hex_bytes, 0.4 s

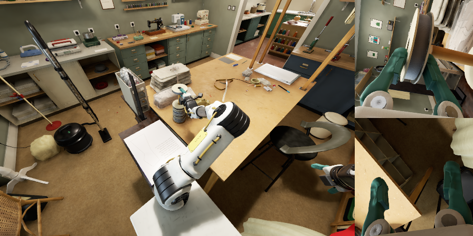R 553 506 163, 31 91 28, 19 23 -95, 72. L 28 484 679, -35 0 94, 0 100 0, 17. Camera 1675, 0 73 68, 100 0 0

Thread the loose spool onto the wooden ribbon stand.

800800800800800800000803876804800800800FF6
